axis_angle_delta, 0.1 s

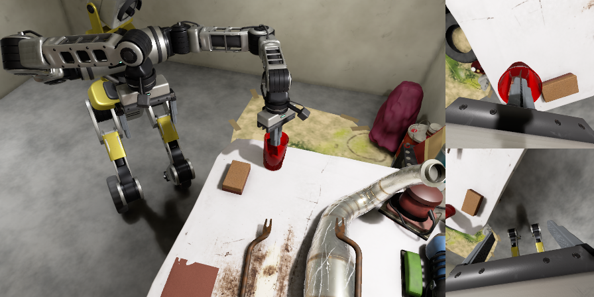R 477 -29 254, 0 0 -100, 0 -100 0, 110. L 544 321 102, 10 2 -99, 20 -98 0, 2. Camera 1112 -142 772, -64 32 -70, 45 89 -1

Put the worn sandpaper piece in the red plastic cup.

right position: 0.0 0.0 0.0
left position: 0.0 0.0 -1.7; rotation: -0.49 -0.87 0.09 0.3; gripper: 0.0
